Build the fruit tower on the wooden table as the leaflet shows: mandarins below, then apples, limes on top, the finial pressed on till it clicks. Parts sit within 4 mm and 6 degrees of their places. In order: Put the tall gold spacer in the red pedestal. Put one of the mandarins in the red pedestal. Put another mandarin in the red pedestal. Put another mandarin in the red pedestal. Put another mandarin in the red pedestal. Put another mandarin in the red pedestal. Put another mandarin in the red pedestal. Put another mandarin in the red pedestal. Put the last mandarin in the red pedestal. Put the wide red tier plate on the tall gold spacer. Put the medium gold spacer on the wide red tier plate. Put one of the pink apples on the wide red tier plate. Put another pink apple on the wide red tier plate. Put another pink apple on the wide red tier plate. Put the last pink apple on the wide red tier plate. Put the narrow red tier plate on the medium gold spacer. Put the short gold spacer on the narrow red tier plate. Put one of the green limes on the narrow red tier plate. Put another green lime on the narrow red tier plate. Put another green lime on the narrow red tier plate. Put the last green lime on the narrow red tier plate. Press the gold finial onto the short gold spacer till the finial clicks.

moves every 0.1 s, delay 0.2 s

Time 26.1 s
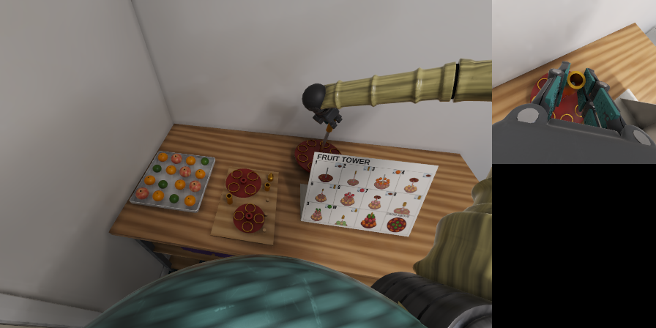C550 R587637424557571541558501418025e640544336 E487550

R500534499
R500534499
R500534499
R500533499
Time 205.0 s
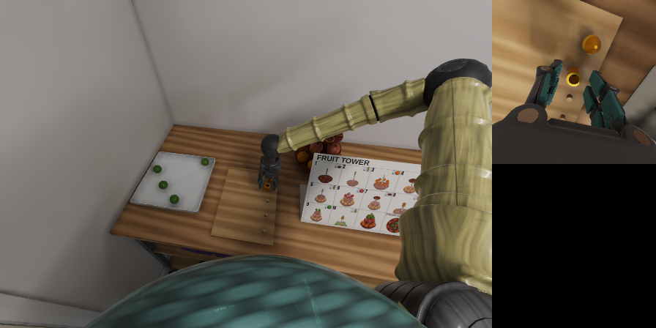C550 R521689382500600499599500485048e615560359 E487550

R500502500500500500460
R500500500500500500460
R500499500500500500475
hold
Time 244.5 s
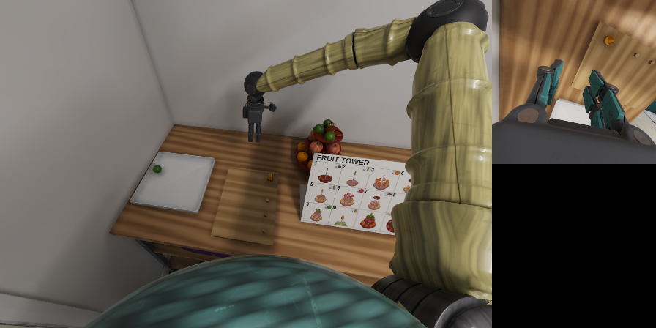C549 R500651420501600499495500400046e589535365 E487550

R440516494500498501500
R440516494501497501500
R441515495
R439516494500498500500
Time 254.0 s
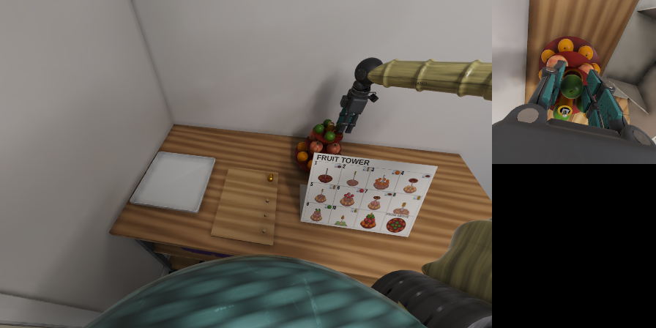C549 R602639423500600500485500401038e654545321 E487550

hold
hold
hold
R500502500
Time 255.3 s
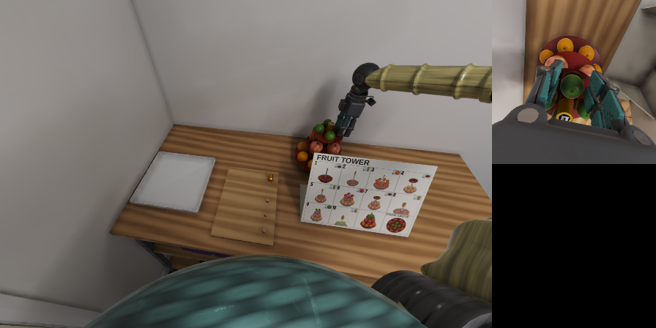C550 R601643423500600500485500401046e653546322 E487550

R499492500
R498485499
R495474498
R489465496500499500500
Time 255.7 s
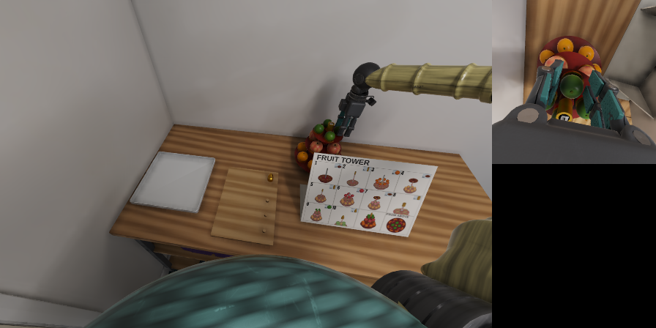C550 R601641423500600500485500401046e653545321 E487550

R476461492500497499500
R463463488500496499500
R454470485500494500500
R452481483499494500500e491490508
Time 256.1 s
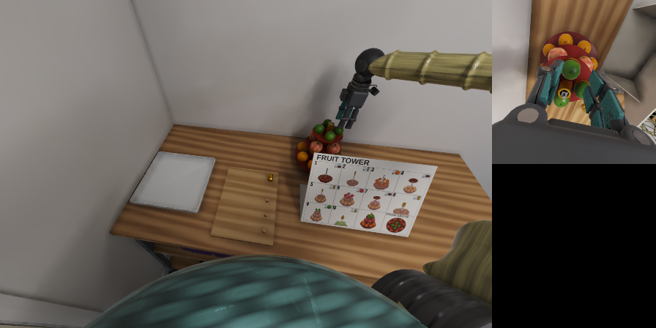C549 R594627420500600500488500401046e653539320 E487550

R453501483499494500500e489494512
R456522484500494501500
R459538486500493501500
R460545486500493500500
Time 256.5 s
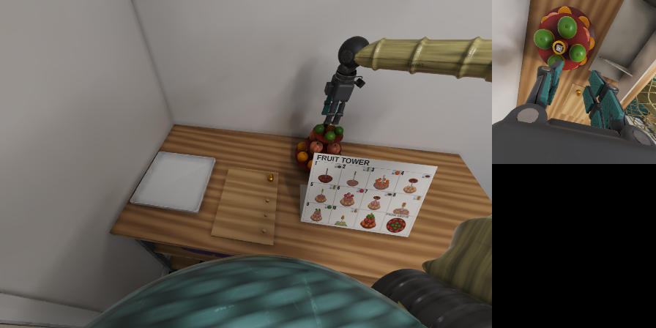C549 R575623414501600500497500400046e648536325 E487550

R460548485500494500500
R459549485500494501500
R460549485500494501500
R460549485500494501500e474515529
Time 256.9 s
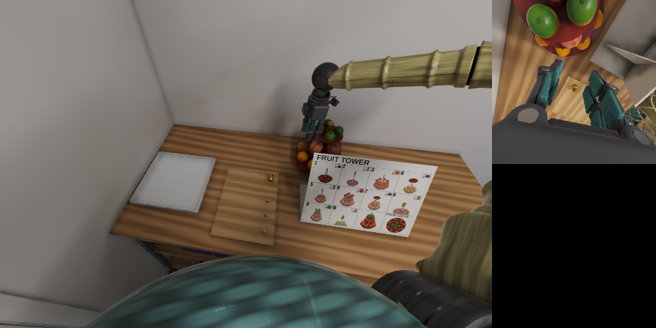C549 R557642407501600500506500400046e638537336 E487550

R460549486500494501500e471516530
R461549486500493501500e468516530
R461548486500493501500e466517529
R464544487501494501500e467518526
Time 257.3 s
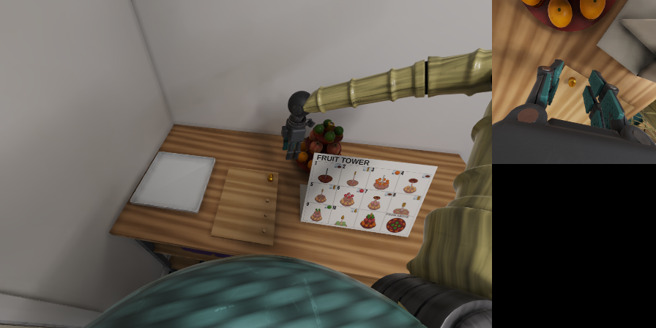C549 R540663401501600500515499401046e625543349 E487550

R474533490501496501500e475515519
R483522493e484511512
R492511497500499500500e492507506
Re497502502
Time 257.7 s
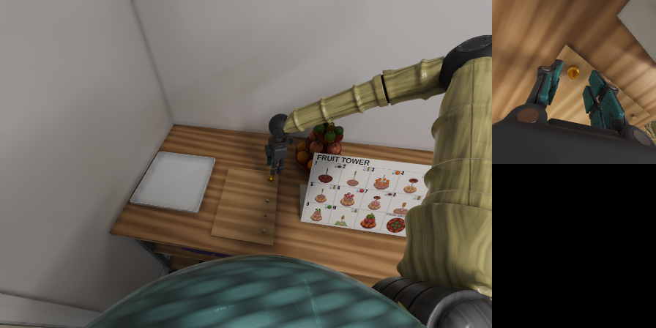C550 R527679396500600500523500403046e614549357 E487550

hold
hold
hold
hold
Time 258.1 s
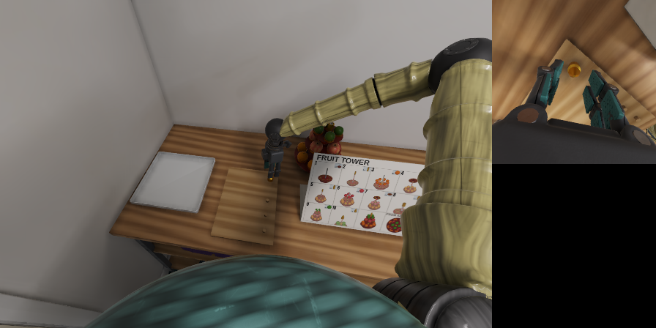C549 R526681396500600500524500403046e613549358 E487550

hold
R501501500
hold
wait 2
R499503500
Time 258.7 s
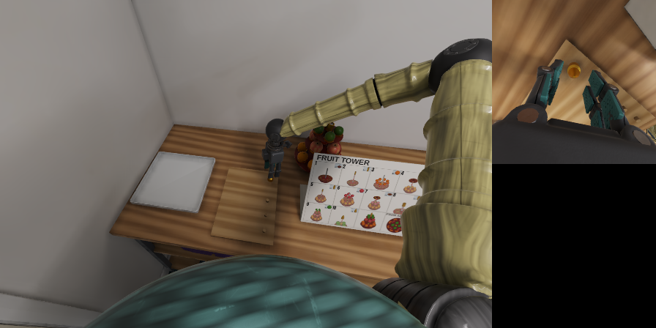C549 R526681396500600500524500403046e613550358 E487550

R500508500
R500515500
R500519500
R500519499
R500515500
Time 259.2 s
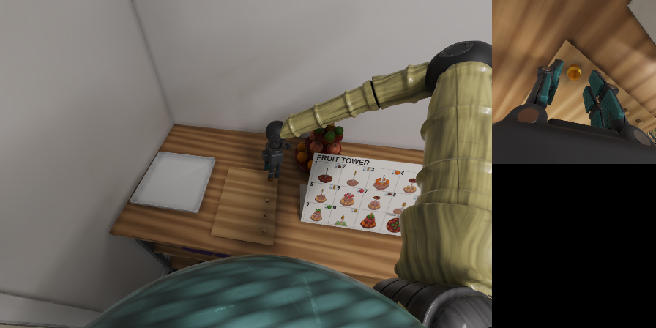C549 R526686396501600500524499403046e611553360 E487550

R500511499
R499506499501500501460
R499502500501500501460
R500500500500500500460
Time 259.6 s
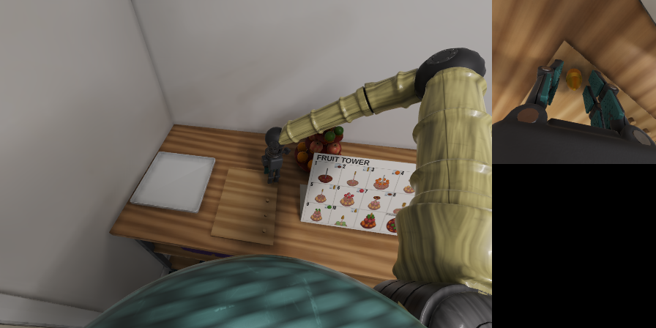C549 R526692396500600500524500403046e610555361 E487550

R500499500500500500470
hold
hold
hold
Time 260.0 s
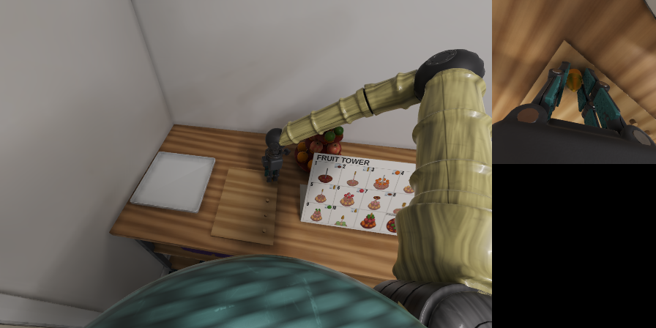C549 R526692396500600500524500403025e610556361 E487550

R499494499
R500488500
R502478501
R507469503
R516461507
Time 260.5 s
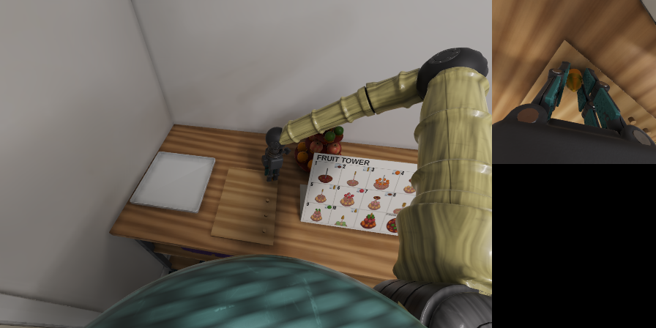C550 R527689396500600500524500403025e612553359 E487550

R525457511e528483479
R532455515e533486475
R536454517
R538454517499500499500
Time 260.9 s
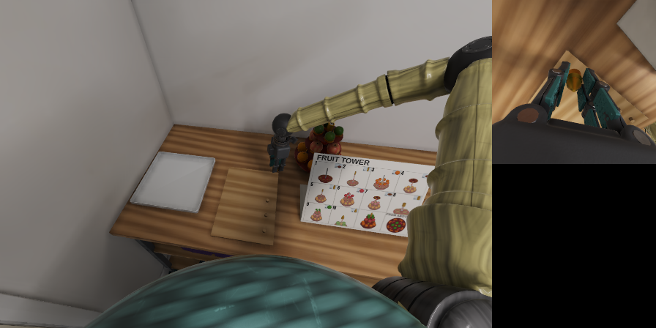C549 R535672400499600501524501403025e624545350 E487550

R538453517
R537453517
R538453518
R540456518
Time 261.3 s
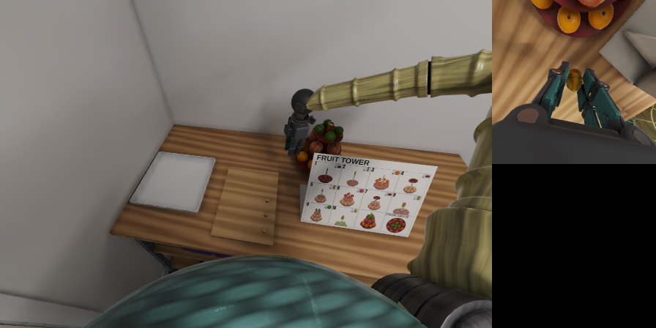C550 R551652407500600500524500403025e636539338 E487550

R541460519
R543464520
R542470519e515502484
R533478515
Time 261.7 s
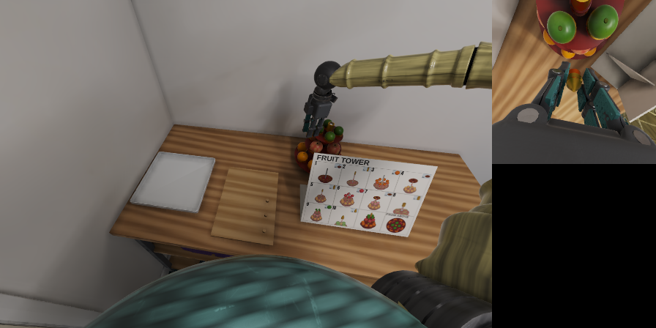C549 R568633415499600500524500403025e645537329 E487550

R521487510
R509494505
hold
hold
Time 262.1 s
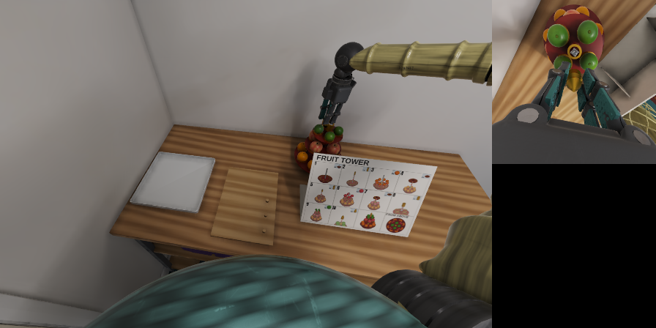C550 R581626421500600500524500403025e648538326 E487550

R500499499
hold
hold
R503499502
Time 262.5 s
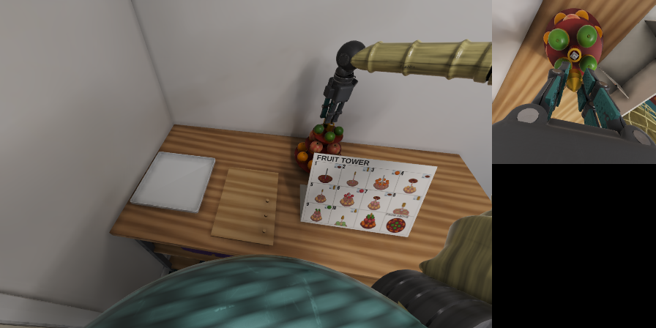C549 R581625421500600500524500403025e648538326 E487550

R508500505
R513501507
R515503508
R512505506
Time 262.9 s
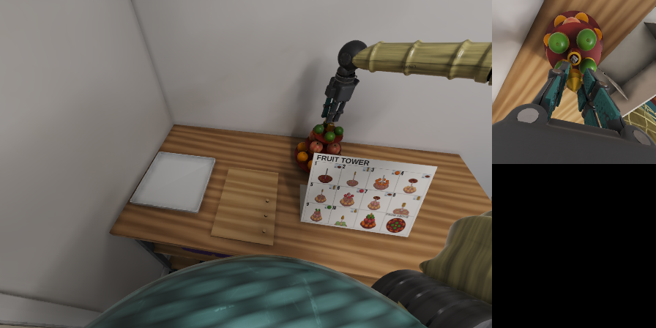C549 R584626423500600500524500403025e648539325 E487550

R506507503
R502507501
R499506500
R499506500
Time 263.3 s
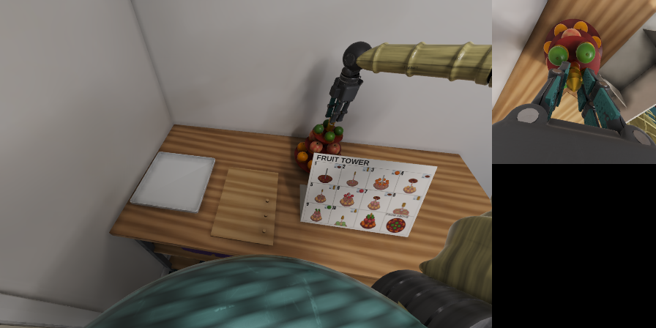C550 R588628425500600500524500403025e648540326 E487550

R500505500
R500505499
R500507499
R500508500
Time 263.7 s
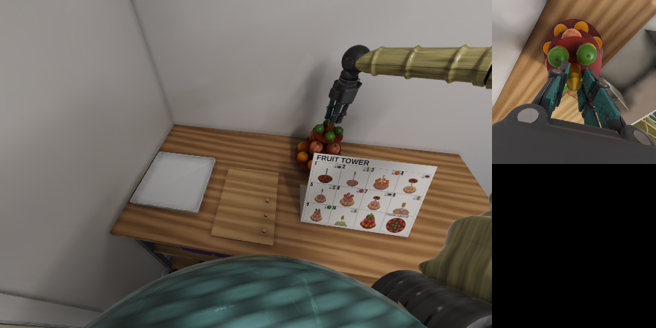C549 R588630425500600500524500403025e648540326 E487550

R500509500
hold
hold
R500505500
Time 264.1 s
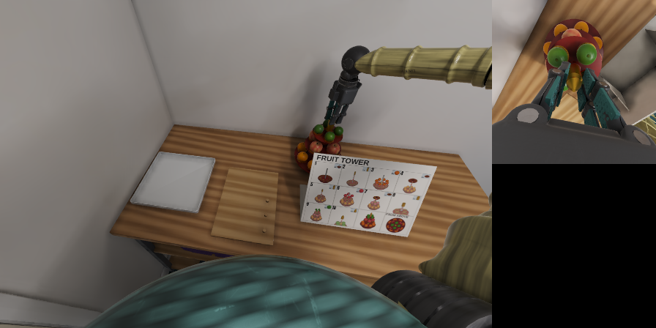C549 R588630426500600500524500403025e648540327 E487550

R500503500
R500500500
R500498500
R500497500
hold
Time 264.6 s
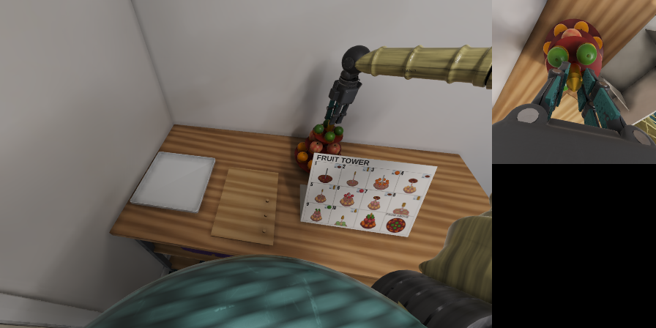C549 R588630425500600500524500403025e648540326 E487550

hold
R499499499
hold
R499499499500500500500
hold
R499499499500500500523
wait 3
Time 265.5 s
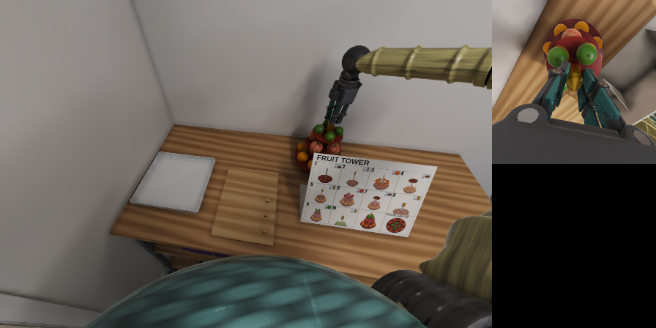C550 R588630425500600500524500403030e649540326 E487550

R500497500
R500490500
R500480500
R500469499
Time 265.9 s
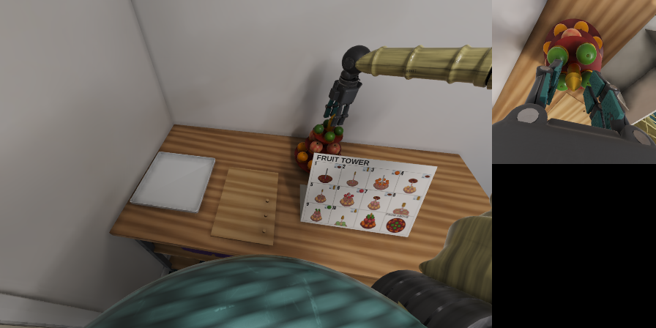C550 R588629425500600500524500403048e649540325 E487550

R503462495500500500506
R510464486
R519471474499500500516
R529479462
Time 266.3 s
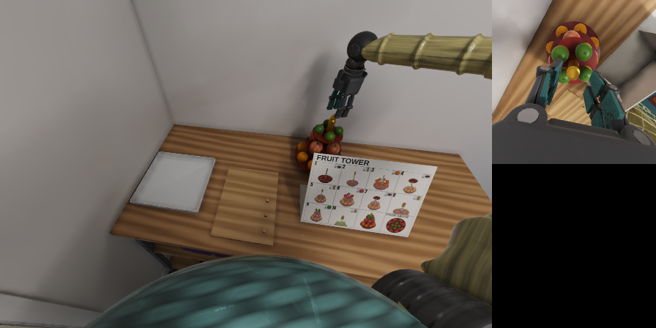C550 R590616423500600501524501403053e652537320 E487550

R535485455499500499512
R537488452
R531490458499500500505
R522493469
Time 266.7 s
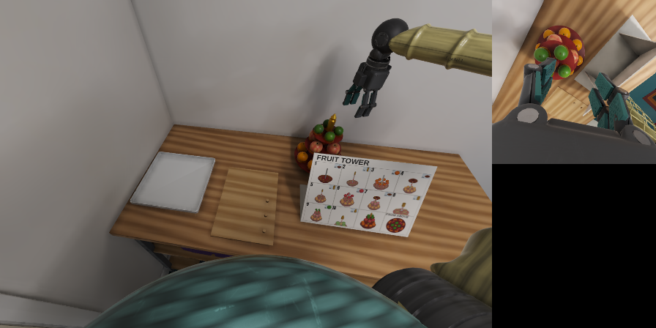C549 R602607407500600500524500403076e666547301 E487550

R513496481
R504499492
R499500497
hold
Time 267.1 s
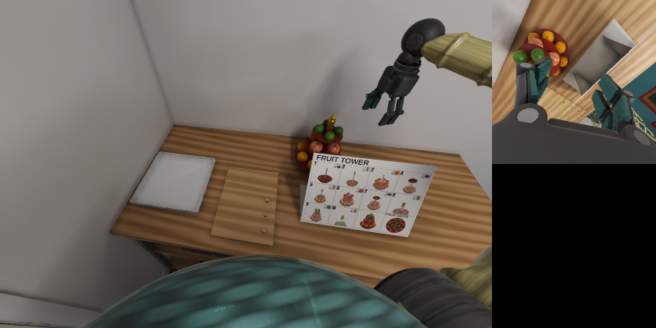C550 R611605396499600500524500403080e671557292 E487550

hold
hold
hold
R497499499
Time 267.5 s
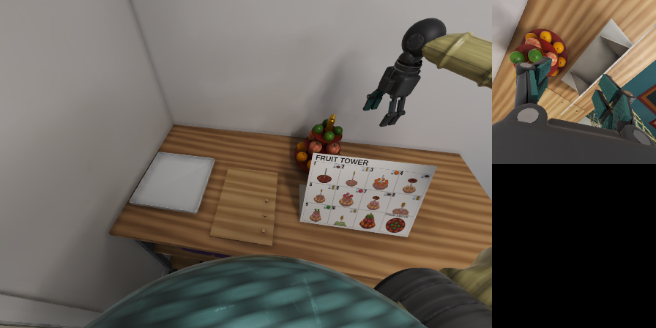C550 R610605395500600500524500403080e670556292 E487550

hold
hold
hold
hold
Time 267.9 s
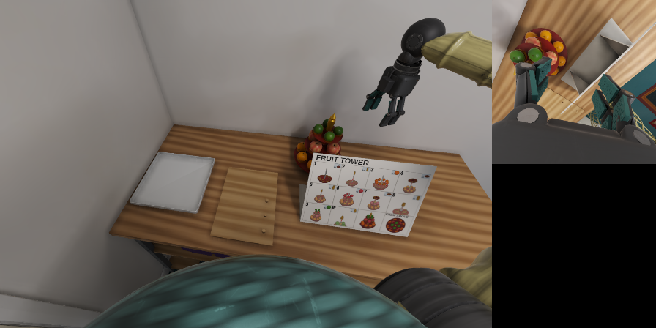C550 R610604395500600500524500403080e671556292 E487550

hold
hold
R498499500
hold
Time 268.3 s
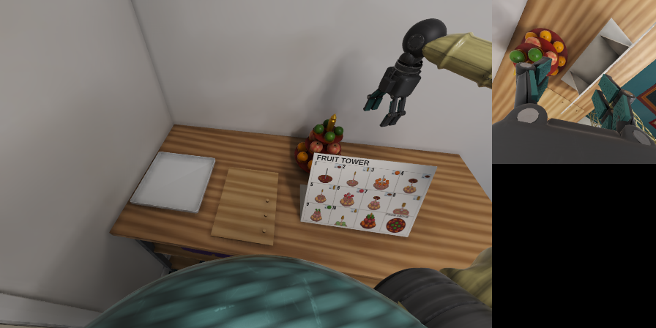C550 R611605395500600500524500403080e671557292 E487550

hold
hold
hold
hold
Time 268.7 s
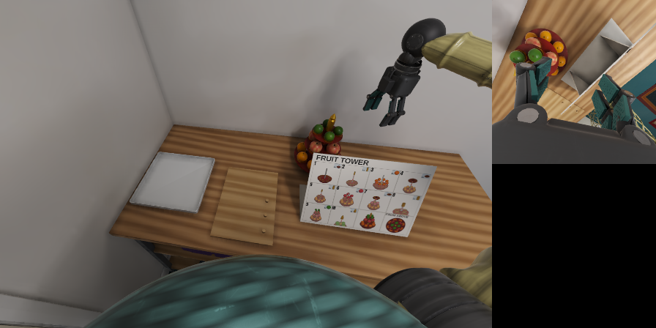C550 R610605395500600500524500403080e670556292 E487550

hold
hold
hold
hold
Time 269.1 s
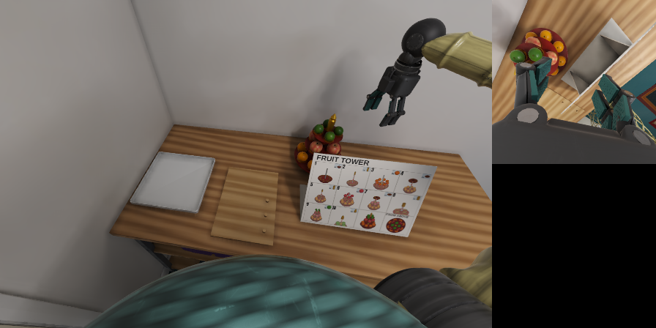C549 R611604396500600500524500403080e672557292 E487550

hold
hold
hold
hold
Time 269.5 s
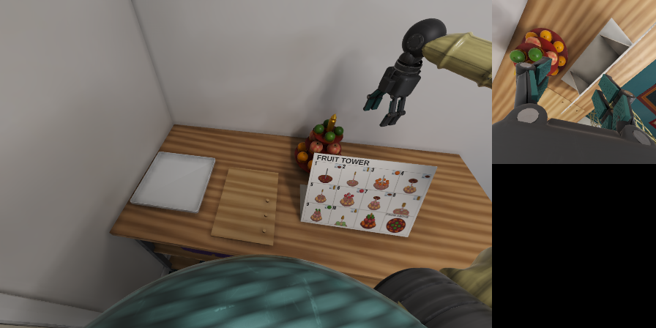C549 R611604396500600500524500403080e671557292 E487550

done
